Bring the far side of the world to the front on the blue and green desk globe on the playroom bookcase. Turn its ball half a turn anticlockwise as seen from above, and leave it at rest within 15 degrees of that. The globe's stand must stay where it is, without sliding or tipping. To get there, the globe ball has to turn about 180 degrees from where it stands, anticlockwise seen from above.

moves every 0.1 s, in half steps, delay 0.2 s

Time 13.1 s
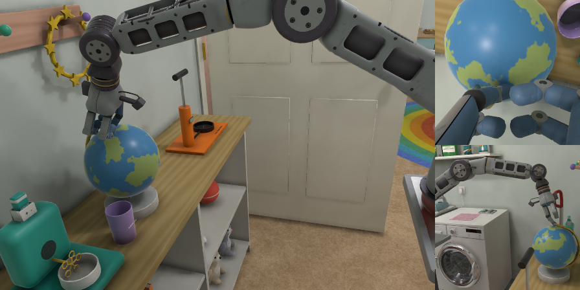C525 R431580445474590535476529407000t500501646i518511608m482511608r482489608e542514414

Rt501498501
Rt501499501
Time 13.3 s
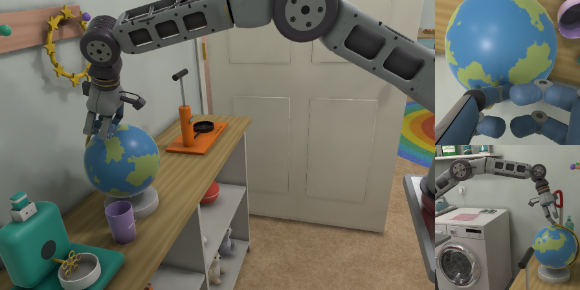C525 R431580445474590535476529407000t500501646i518511608m482511608r482489608e542514414

hold
hold
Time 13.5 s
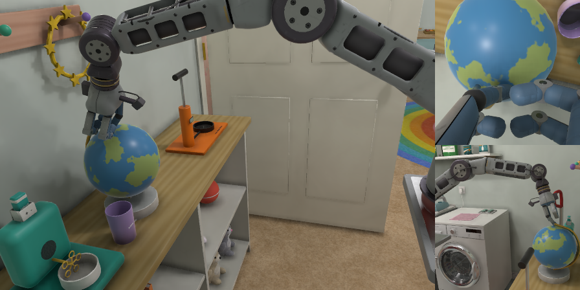C525 R431580445474590535476529407000t500500647i518511608m482511608r482489608e542514414

R504502499
R509504499t500499500
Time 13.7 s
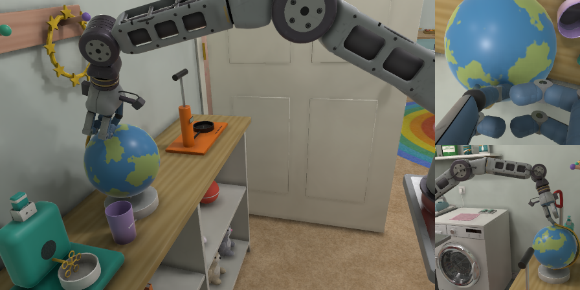C525 R431580445474590535476529407000t500500647i518511608m482511608r482489608e542514414

R513504498498500501500
R516502499497500502500
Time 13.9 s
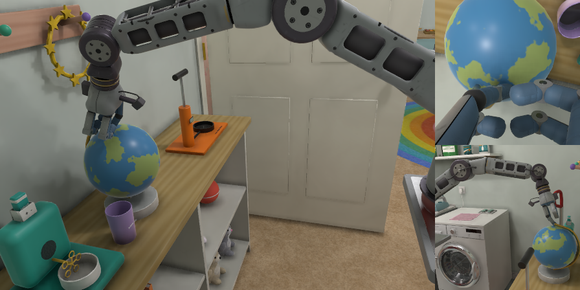C525 R432580445474590535476529407000t500501647i518511608m482511608r482489608e542514414

R521502502494500502500
R525502504492500503500t500498501
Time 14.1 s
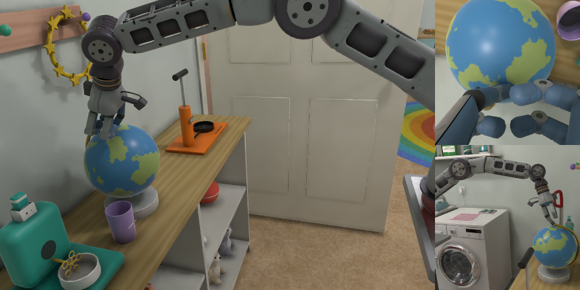C525 R433580445473590535476529407000t500501646i518511608m482511608r482489608e543512414

R527502508491500504500
R526500509488500504500
